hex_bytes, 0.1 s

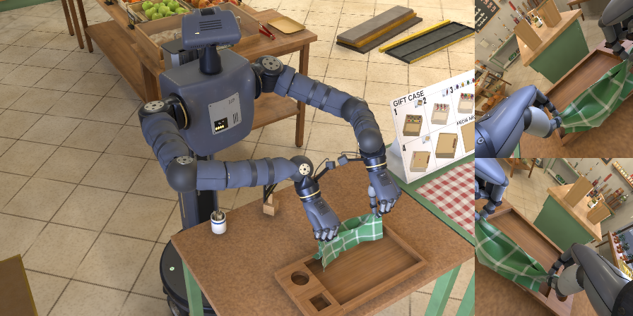R 216 1052 951, -1 100 0, 59 0 -80, 0, tips 15 36 123, 17 50 123, 7 45 63, -10 43 56, -22 42 51. L 383 1053 1047, -1 100 0, -39 0 92, 0, tips 16 -37 123, 17 -52 124, 6 -45 63, -10 -43 56, -22 -42 51. Base. Camera 1169, -2 62 78, 100 3 0

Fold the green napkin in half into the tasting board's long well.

7EF88F868800800800FFF8008008008008008008008008008008008008008008007F07748687F6802802FFF800800800800800800800800800800800800800800800800800800
